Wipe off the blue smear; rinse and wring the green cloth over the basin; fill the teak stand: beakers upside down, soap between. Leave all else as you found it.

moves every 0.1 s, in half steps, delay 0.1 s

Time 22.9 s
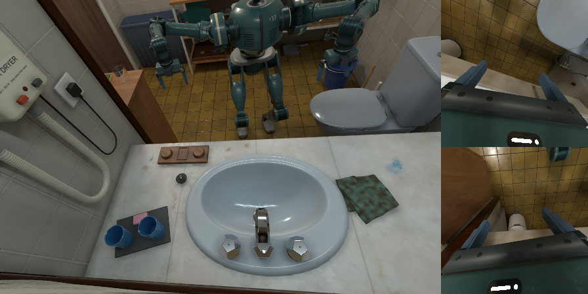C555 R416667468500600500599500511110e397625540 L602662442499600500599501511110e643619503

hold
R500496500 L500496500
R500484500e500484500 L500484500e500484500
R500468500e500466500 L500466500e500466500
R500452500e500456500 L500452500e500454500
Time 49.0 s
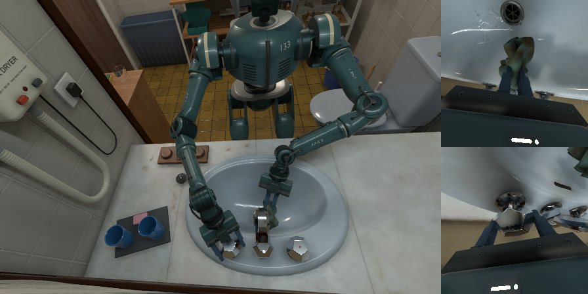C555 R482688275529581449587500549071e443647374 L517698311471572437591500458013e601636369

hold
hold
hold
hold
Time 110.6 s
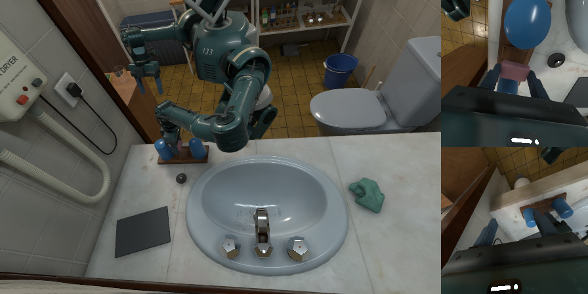C555 R404643427495596474598500481076e374615503 L427677378486599501495500400056e491604332

L503548504
L503544504500502500500
L502536502
L500528500
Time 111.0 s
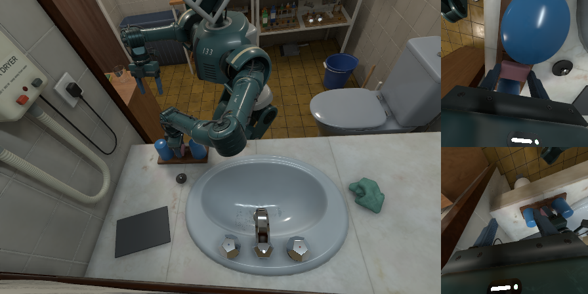C555 R404643427495596474598500481076e374615503 L428687378486599501494500400056e489608332

L500518500
L500510500500500500514
L500504500
hold
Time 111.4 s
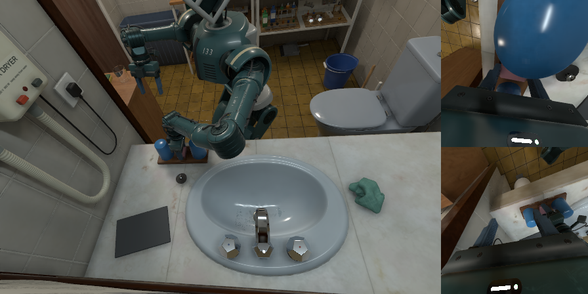C555 R404643427495596474598500481076e374615503 L428691378486599501494500400058e488611332

hold
hold
hold
L500484500
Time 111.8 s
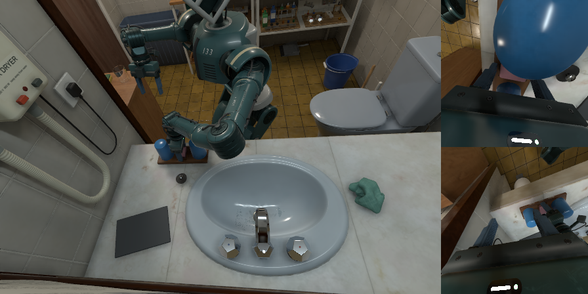C555 R404643427495596474598500481076e374615503 L428691378486599501494500400070e488611332

L500462500e508476500
L502430500e518462500
L506406497e529456501
R500500500 L518394488e548460497
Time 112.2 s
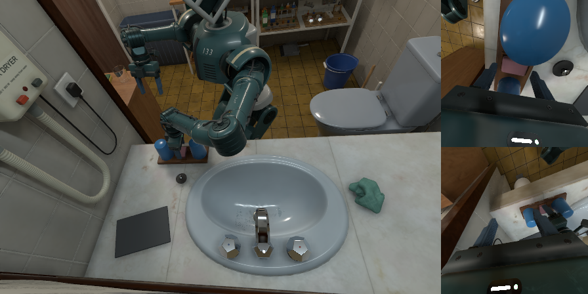C555 R404643427495596474598500481076e374615503 L428684378486599501494500400070e490606332

L535396479e564466496
L551410470e582478494
L561424466
L553446471
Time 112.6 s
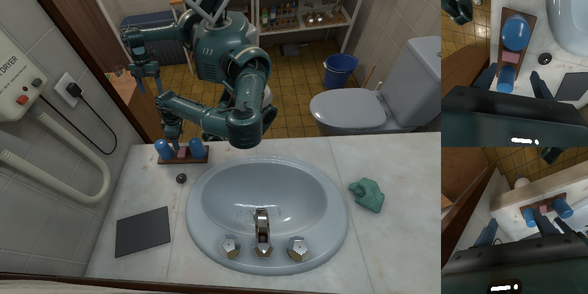C555 R404643427495596474598500481076e374615503 L434662374486599501494500400070e503599331

L537466481
L517486491
L503496495
hold
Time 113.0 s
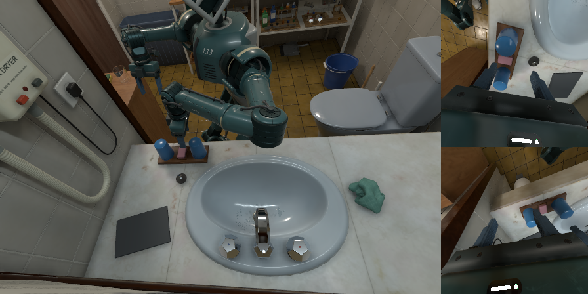C555 R404643427495596474598500481076e374615503 L443654370486599501494500400070e514600331

L500500500
hold
hold
hold
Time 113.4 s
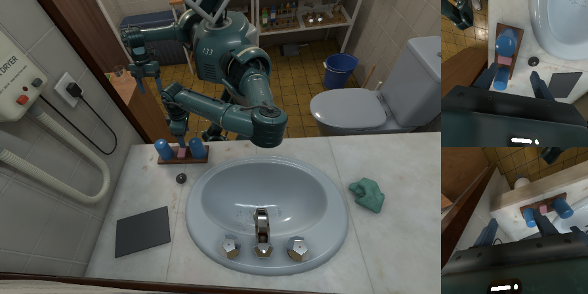C555 R404643427495596474598500481076e374615503 L443654370486599501494500400070e514600331

hold
hold
hold
hold
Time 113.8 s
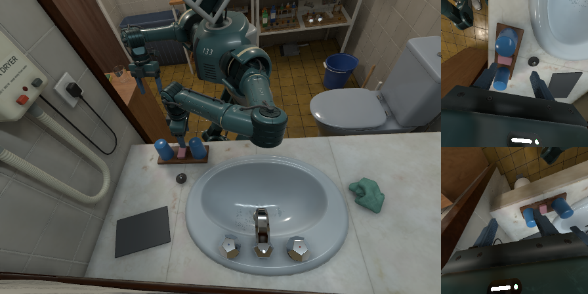C555 R404643427495596474598500481076e374615503 L443654370486599501494500400070e514600331

hold
hold
hold
hold
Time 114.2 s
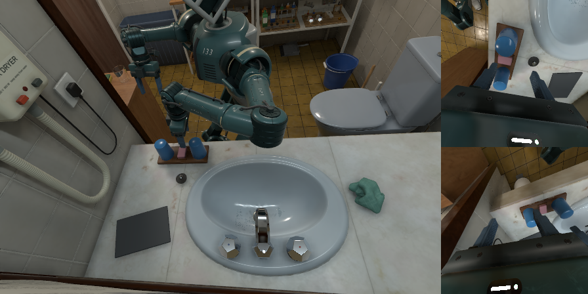C555 R404643427495596474598500481076e374615503 L443654370486599501494500400070e514600331

hold
hold
hold
hold
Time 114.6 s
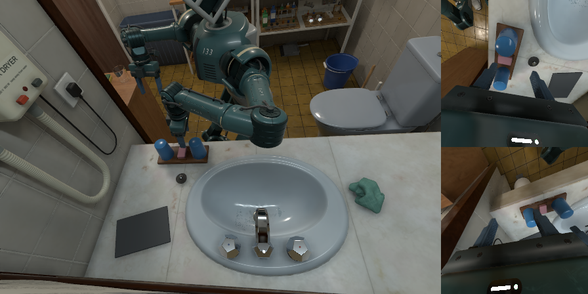C555 R404643427495596474598500481076e374615503 L443654370486599501494500400070e514600331

done
